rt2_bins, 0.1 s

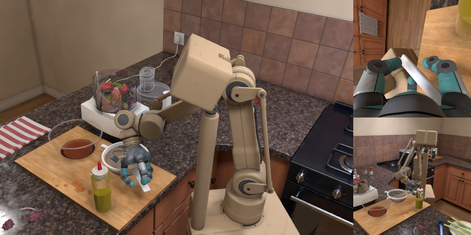R 66 390 1016, -64 -17 -74, 71 23 -67, 47, tips 0 -34 120, 29 17 119, -29 17 119. Camera -832 458 1842, 83 -17 -53, -17 -98 5

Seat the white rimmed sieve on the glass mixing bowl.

0 127 131 128 127 131 124 165 128 128 128 128 128 128 128 128 128
